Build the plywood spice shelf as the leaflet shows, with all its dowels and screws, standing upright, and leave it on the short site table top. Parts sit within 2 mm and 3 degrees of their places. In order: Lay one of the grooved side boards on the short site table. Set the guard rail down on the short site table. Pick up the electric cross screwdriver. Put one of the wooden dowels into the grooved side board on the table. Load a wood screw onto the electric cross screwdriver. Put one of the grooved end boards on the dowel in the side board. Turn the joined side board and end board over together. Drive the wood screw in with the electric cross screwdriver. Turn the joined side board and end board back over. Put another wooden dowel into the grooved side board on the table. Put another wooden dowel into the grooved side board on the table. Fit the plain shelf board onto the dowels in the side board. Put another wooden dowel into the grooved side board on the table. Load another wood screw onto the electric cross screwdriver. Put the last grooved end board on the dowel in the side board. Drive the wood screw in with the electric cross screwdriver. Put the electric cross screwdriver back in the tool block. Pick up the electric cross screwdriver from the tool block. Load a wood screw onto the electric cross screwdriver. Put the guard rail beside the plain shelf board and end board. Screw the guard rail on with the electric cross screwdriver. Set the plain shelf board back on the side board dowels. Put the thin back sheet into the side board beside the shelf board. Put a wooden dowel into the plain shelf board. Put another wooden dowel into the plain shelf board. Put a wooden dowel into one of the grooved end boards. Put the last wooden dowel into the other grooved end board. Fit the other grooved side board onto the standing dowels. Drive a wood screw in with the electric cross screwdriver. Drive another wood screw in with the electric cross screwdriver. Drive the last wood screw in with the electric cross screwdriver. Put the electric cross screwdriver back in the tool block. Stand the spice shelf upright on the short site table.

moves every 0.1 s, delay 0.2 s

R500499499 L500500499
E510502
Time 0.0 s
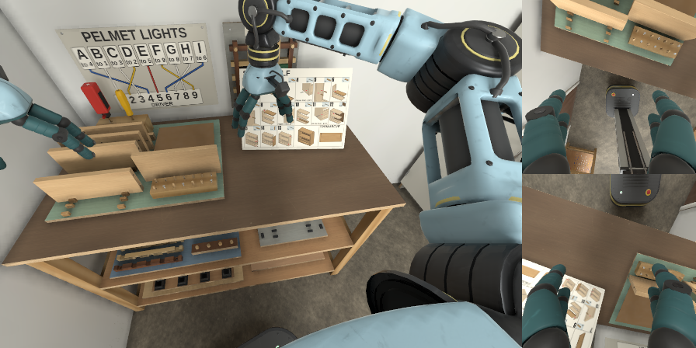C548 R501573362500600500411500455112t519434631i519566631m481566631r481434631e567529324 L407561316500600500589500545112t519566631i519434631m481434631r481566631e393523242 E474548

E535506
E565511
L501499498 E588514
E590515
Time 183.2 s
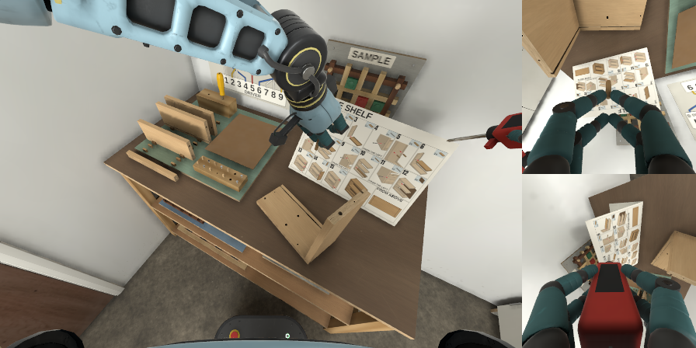C552 R600549311500577564436549441029t519478629i519524630m481526630r481476630e626563228 L533573336544584532441500581004t519509632i519489631m481493630r481507630e448498281 E500552

Li502507497
Li502507497
Li502507497
Li502507497
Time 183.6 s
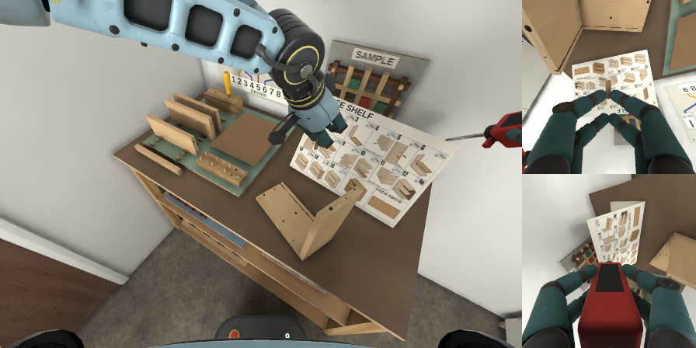C552 R599549311499576565436549441029t519478629i519524630m481526630r481476630e625562232 L531573337544584532441500581004t519509632i519489631m481493630r481507630e445499282 E500552

Li502507497
Li502507498
Li502507498
L496500500i502507498
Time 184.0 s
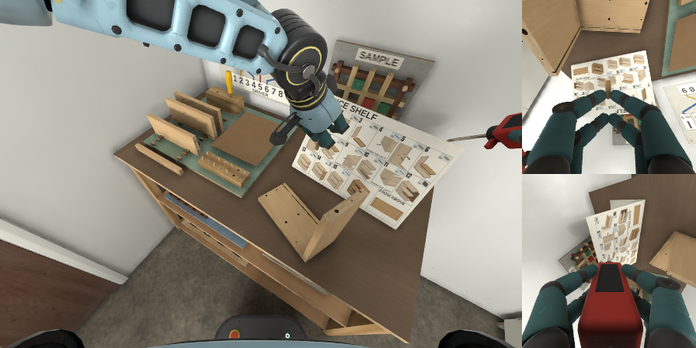C552 R600549311499576565436549441029t519478629i519524630m481526630r481476630e626563230 L533573336544584532441500581004t519509632i519489631m481493630r481507630e447499281 E500552

Li502507497
Li502507497
Li502507497
Li502507497
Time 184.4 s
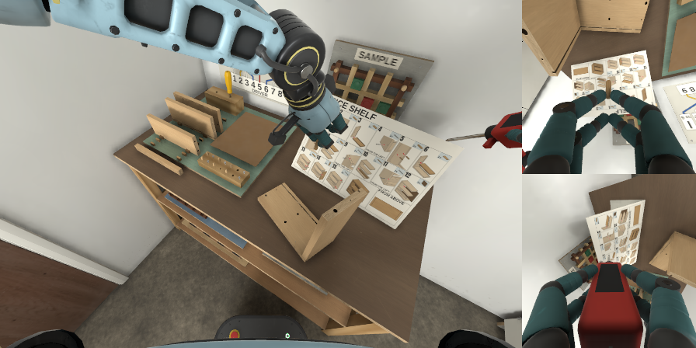C552 R600549311500577564436549441029t519478629i519524630m481526630r481476630e627562230 L532573336544584532441500581004t519509632i519489632m481493630r481507630e447499281 E500552

R499500498 L499500498i502507497
R498503499e500503501 L498504499i502507497e500505501
R497508499e500509501 L497509499i502507497e501511501
R498513499e500515501 L498515499i502507497e501517501
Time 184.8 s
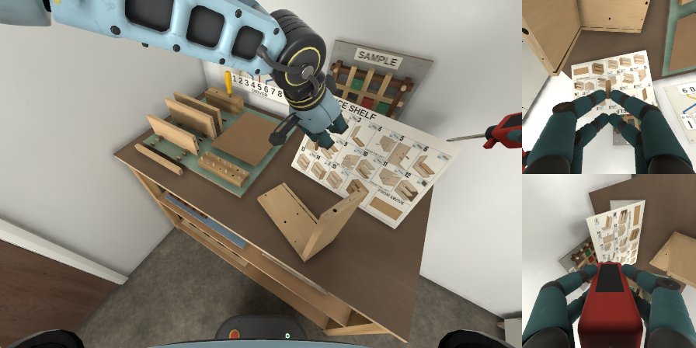C552 R600549311499576565436549441029t519478629i519524630m481526630r481476630e626563230 L532573336544584532441500581004t519509632i519489631m481493630r481507630e447499281 E500552

R499519498e500520500 L499520499i503507497e501522501
R499524498e500525499 L499525499i503507498e502525501
R499529498e499529497 L499530499i503507498e502527502
R498527498e499527498 L499528498i503507498e502527501
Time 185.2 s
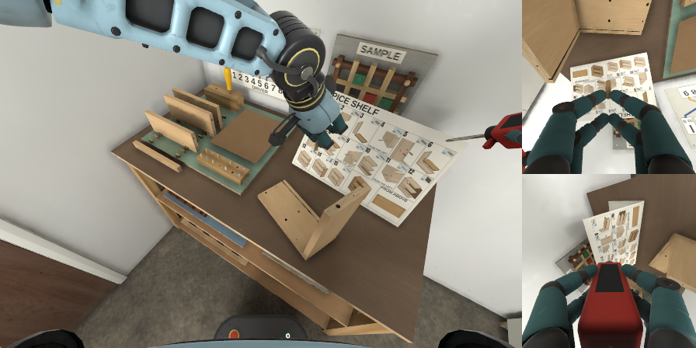C552 R600549311500577564436549441029t519478629i519524630m481526630r481476630e626562230 L532573336544584532441500581004t519509632i519489631m481493630r481507630e447498281 E500552

R498526499e500527499 L498528498i503507497e502527501
R499525499e500526500 L498526498i503507497e501527501
R499525498e500526500 L498526499i502507497e501527501
R499525498t499536479i501448457m501446456e500526500 L499526499i503507497e501527501
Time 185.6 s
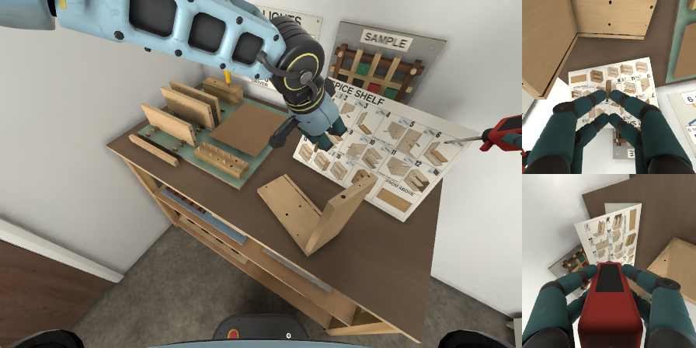C552 R600551311500576564436549441029t519478629i519524630m481526630r481476630e626562229 L532574336544584532441500581004t519509632i519489632m481493630r481507630e447498281 E500552

R499524498e500525501 L499525499i503507497e501527501
R499524499e500526501 L499525499i503507497e501527501
R499523499e500525501 L499524499i503507497e501526501
R498523498e500524501 L498524499i503507497e501526500
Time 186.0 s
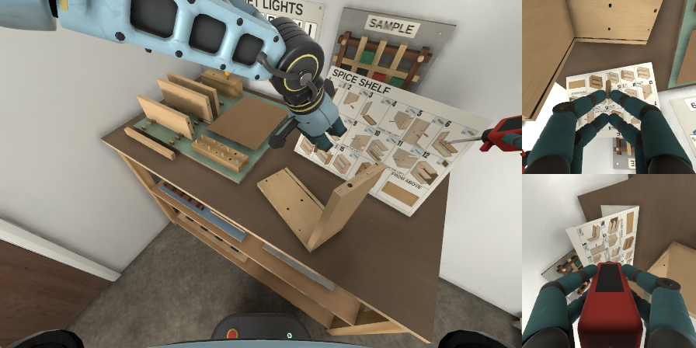C552 R600551311500576564436549441029t519478629i519524630m481526630r481475630e626564229 L532575336544584532441500581004t519509632i519489631m481493630r481507630e447499281 E500552

R498524498e500525500 L498525498i503507497e501526500
R498525498e500526500 L499526498i503507498e501527501
R499524499e500525500 L499525498i503507498e501527501
R499524499e500525500 L499525499i503507498e501527501
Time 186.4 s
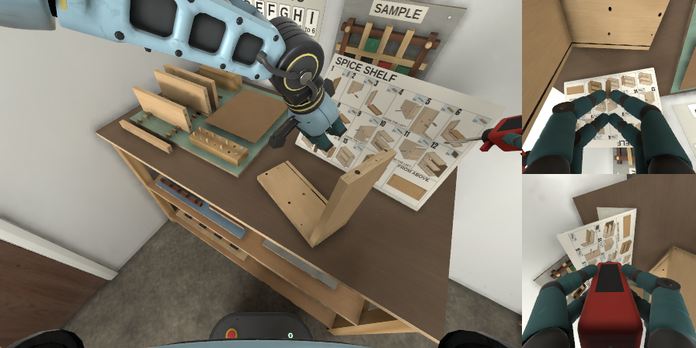C552 R600551311500576564436549441029t519478629i519524630m481526630r481475630e626562229 L532575336544584532441500581004t519509632i519489631m481493630r481507630e447498281 E500552

R499524498e500526500 L499525499i503507497e501527501
R499524498e500526500 L499525499i503507497e501527501
R499524498e500526501 L499525499i503507497e501527501
R499524499e500525501 L498525499i503507497e501527501
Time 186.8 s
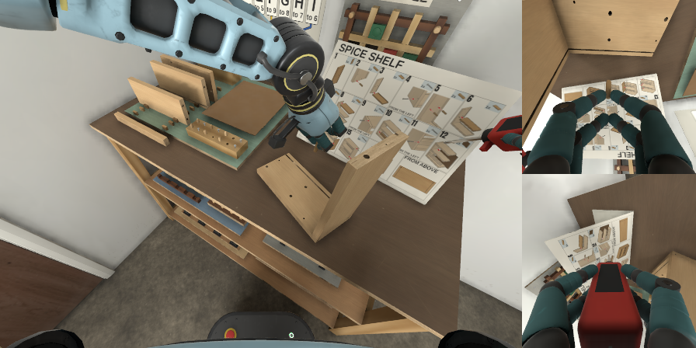C552 R600551311500576564436549441029t519478629i519524630m481526630r481475630e626562229 L532575336544584532441500581004t519509632i519489632m481493630r481507630e447498281 E500552

R498524499e500525501 L498525499i503507497e501527500
R498525499e500526500 L498526499i503507497e501527500
R498524498e500526500 L499526499i503507497e501527501
R499523498e500525501 L499524499i503507497e501526501
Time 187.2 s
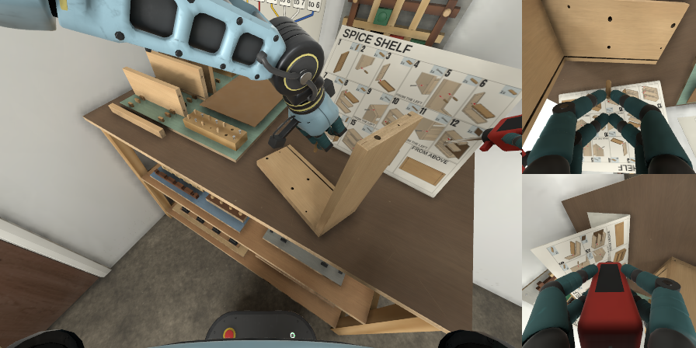C552 R600551311500576564436549441029t519478629i519524630m481526630r481475630e626562230 L532574336544584532441500581004t519509632i519489631m481493630r481507630e447498281 E500552

R499520498e501523502 L499521499i503507497e500525500
R499515499e501519504 L499516498i503507498e499523499
R499509499e501513503 L499510498i503507498e499517500
Li503507498
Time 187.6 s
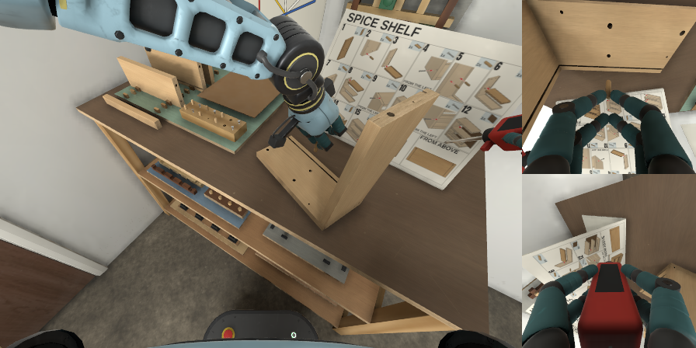C552 R600550311500576564436549441029t519478629i519524630m481526630r481475630e626562230 L532574336544584532441500581004t519509632i519489631m481493630r481507630e447498281 E500552

Li503507497
L499500499i503507497
Li503507497
Li503507497
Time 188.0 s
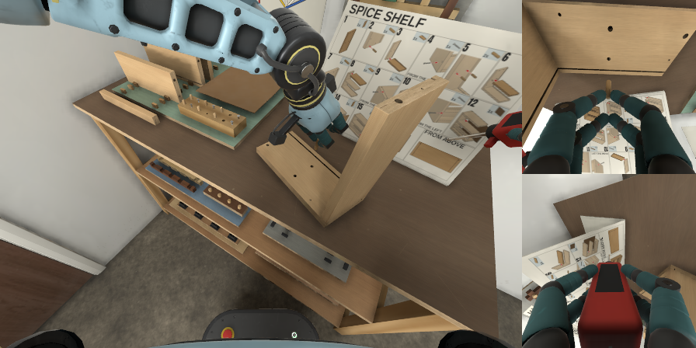C552 R600549311500576565436549441029t519478629i519524630m481526630r481475630e626562231 L532573336544584532441500581004t519509632i519489632m481493630r481507630e447499281 E500552

Li503507497
L499504499i503507497
L500517498i503507497
L501529498i503507497
L500534498i503507497
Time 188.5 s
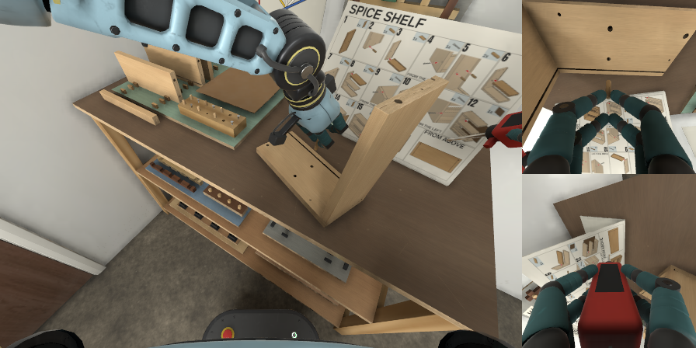C552 R600549311500576564436549441029t519478629i519524630m481526630r481475630e626562231 L532573336544584532441500581004t519509632i519489631m481493630r481507630e447499281 E500552

L500529498i503507498
L499518499i503507498
Li503507498
Li503507497
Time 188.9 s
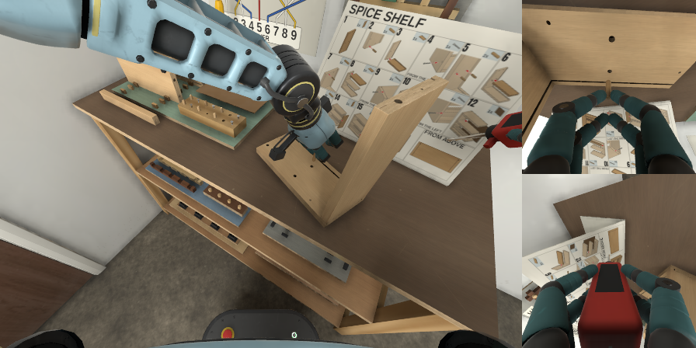C552 R600549311500576564436549441029t519478629i519524630m481526630r481475630e626562231 L533583336544584532441500581004t519509632i519489631m481493630r481507630e451501283 E500552

Li503507497
Li503507497
L498501499501500499500i503507497
L498504500502500498500i503507497
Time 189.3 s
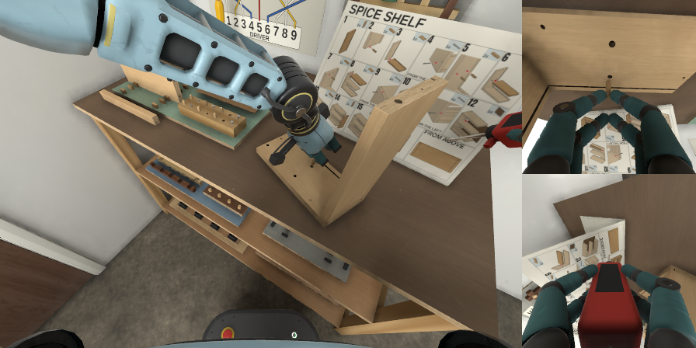C552 R600549311500576564436549441029t519478629i519524630m481526630r481475630e626562231 L533585336544584532441500581004t519509632i519489632m481493630r481507630e452501283 E500552

L498508500502500497500i503507497
L498508500502500497500i503507497
L499506499i503507497
L499503499i503507497
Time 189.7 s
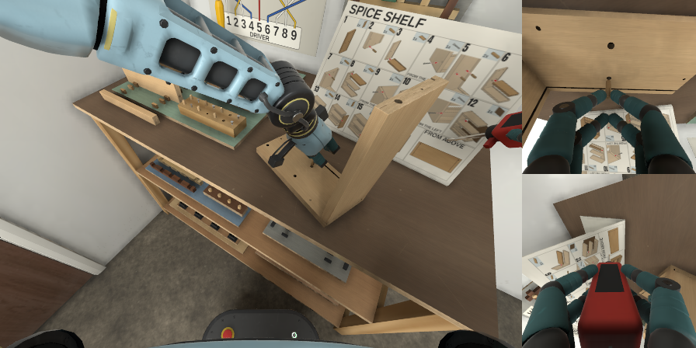C552 R600549311500576564436549441029t519478629i519524630m481526630r481475630e626562231 L533587336546583533441500581004t519509632i519489631m481493630r481507630e452501283 E500552

Li503507498
L499500499i503507498
Li503507498
Li503507497
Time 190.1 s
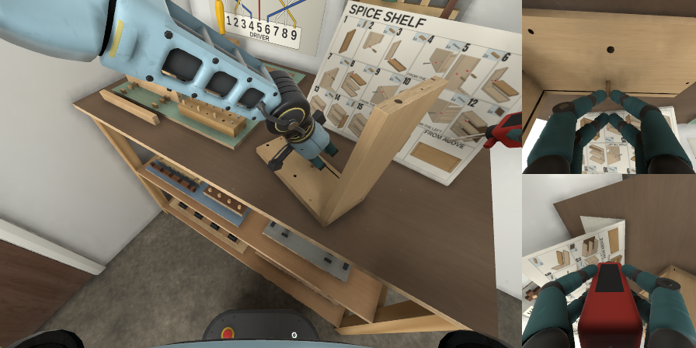C552 R600549311500576564436549441029t519478629i519524630m481526630r481475630e626562231 L533588337547582534441500581004t519509632i519489631m481493630r481507630e453501283 E500552

Li503507497
L499500499i503507497
L499501499i503507497
Li503507497
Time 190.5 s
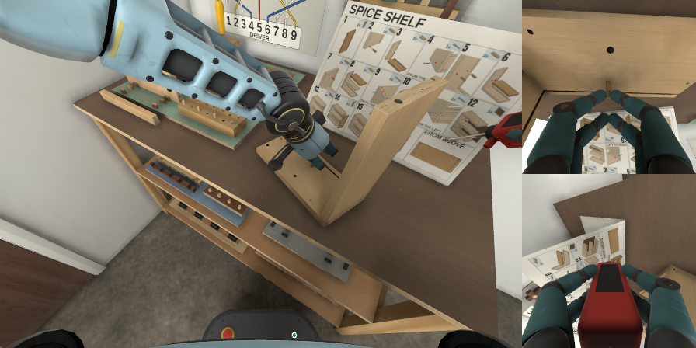C552 R600549311500576564436549441029t519478629i519524630m481526630r481475630e626562231 L533589337547582534441500581004t519509632i519489632m481493630r481507630e453501283 E500552

Li503507497
Li503507498
Li503507498
Li503506498
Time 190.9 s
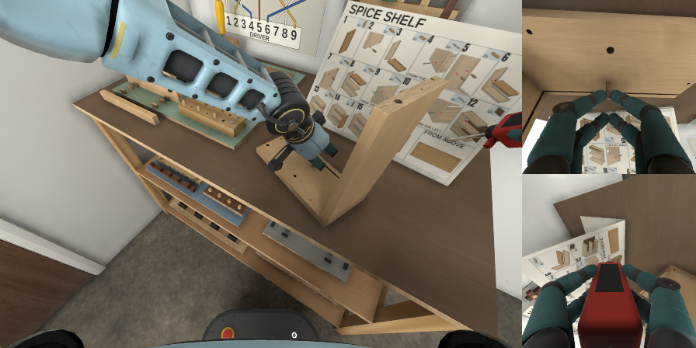C552 R600549311500576564436549441029t519478629i519524630m481526630r481475630e626562231 L533589337547582534441500581003t518509632i519489631m481493630r481507630e453501283 E500552

Lt500497498i502504498m500502499r500498499
L499500499t500499500i500501500m500501500r500499500
Lt500502500i500498500m500498500r500502500
Lt500504500i500496500m500496500r500504500
Lt500508500i500493500m500493500r500507500
Lt500508499i500493499m500492500r500508500
Lt500505499i500497499
Lt500501499
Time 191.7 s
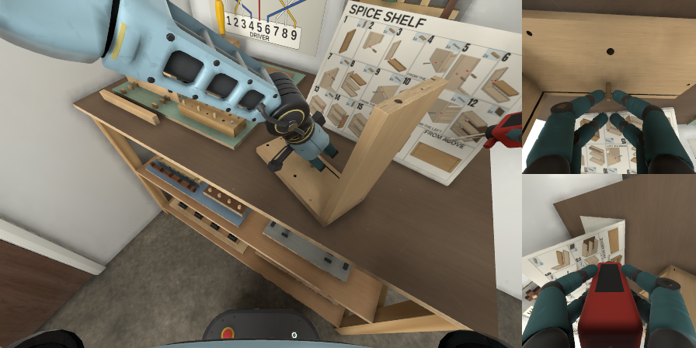C552 R600549311500576564436549441029t519478629i519524630m481526630r481475630e626562231 L533589337547582534441500581011t518513632i519486632m481490630r481510630e453502283 E500552

L499496499t500499500i500501500
L499488499
L498481500501500499500
L496484503503501496500
